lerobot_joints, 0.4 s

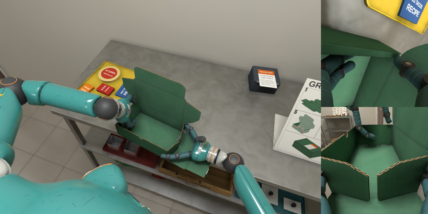R joints 28 47 -35 98 131 -44 2, 431 -66 904, 16 98 -14, 99 -15 4, 126, tips 0 -81 142, 12 78 143, -12 77 144. L joints 73 55 -70 125 42 -84 -82, 480 131 932, 60 -2 -80, 79 18 58, 61, tips 0 40 146, 12 -38 147, -12 -39 146. Torso joints 484. Base. Camera 25 -158 1633, 58 21 -79, 34 -94 0
{"right_j1.pos": 28.0, "right_j2.pos": 47.4, "right_j3.pos": -34.9, "right_j4.pos": 97.6, "right_j5.pos": 131.1, "right_j6.pos": -44.0, "right_j7.pos": 2.1, "right_grip.pos": 100, "right_thumb_x.pos": 0.0, "right_thumb_y.pos": -81.3, "right_thumb_z.pos": 141.6, "right_index_x.pos": 11.5, "right_index_y.pos": 77.8, "right_index_z.pos": 143.5, "right_middle_x.pos": -11.5, "right_middle_y.pos": 77.3, "right_middle_z.pos": 144.2, "left_j1.pos": 73.2, "left_j2.pos": 55.1, "left_j3.pos": -70.3, "left_j4.pos": 125.1, "left_j5.pos": 41.7, "left_j6.pos": -83.6, "left_j7.pos": -82.3, "left_grip.pos": 49, "left_thumb_x.pos": 0.0, "left_thumb_y.pos": 39.8, "left_thumb_z.pos": 145.6, "left_index_x.pos": 11.5, "left_index_y.pos": -37.5, "left_index_z.pos": 147.1, "left_middle_x.pos": -11.5, "left_middle_y.pos": -39.4, "left_middle_z.pos": 146.5, "t1.pos": 483.7, "forward.pos": 0.0, "left.pos": 0.0, "turn_left.pos": 0.0}

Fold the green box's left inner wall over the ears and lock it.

{"right_j1.pos": 28.0, "right_j2.pos": 47.5, "right_j3.pos": -34.9, "right_j4.pos": 97.4, "right_j5.pos": 131.2, "right_j6.pos": -44.4, "right_j7.pos": 2.0, "right_grip.pos": 100, "right_thumb_x.pos": 0.0, "right_thumb_y.pos": -54.4, "right_thumb_z.pos": 150.1, "right_index_x.pos": 11.5, "right_index_y.pos": 58.3, "right_index_z.pos": 150.0, "right_middle_x.pos": -11.5, "right_middle_y.pos": 52.3, "right_middle_z.pos": 152.2, "left_j1.pos": 73.8, "left_j2.pos": 56.4, "left_j3.pos": -72.0, "left_j4.pos": 125.2, "left_j5.pos": 41.1, "left_j6.pos": -82.2, "left_j7.pos": -87.4, "left_grip.pos": 48, "left_thumb_x.pos": 0.0, "left_thumb_y.pos": 40.0, "left_thumb_z.pos": 145.6, "left_index_x.pos": 11.5, "left_index_y.pos": -35.7, "left_index_z.pos": 146.1, "left_middle_x.pos": -11.5, "left_middle_y.pos": -38.7, "left_middle_z.pos": 146.5, "t1.pos": 483.7, "forward.pos": 0.0, "left.pos": -0.2, "turn_left.pos": 0.0}
